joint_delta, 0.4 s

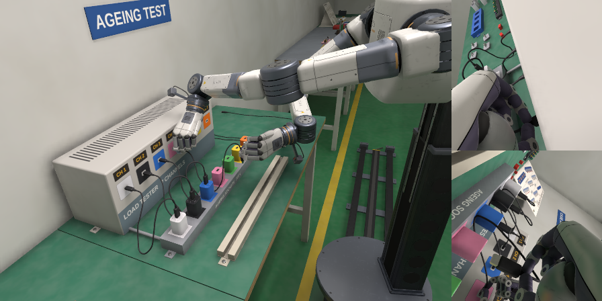R joints 50 8 -98 96 -39 -65 10, 528 135 145, 98 -15 -11, 15 99 0, 0, tips 17 35 106, 19 49 108, 6 45 62, -10 43 56, -22 42 51. L joints 77 0 -93 40 46 -94 121, 711 122 127, 10 3 -99, -24 -97 -6, 0, tips 17 -35 107, 19 -49 108, 6 -45 62, -10 -44 55, -22 -42 50. Torso joints 757. Base. Camera 423 956 608, 15 -86 -49, -99 -14 -7

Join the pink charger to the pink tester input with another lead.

R501502501496501506504500t502512494i503488491m500500500r500500500l500500500 L499420502339497558430501t502482489i504517486m500500501r500500501l500500500 B500500500
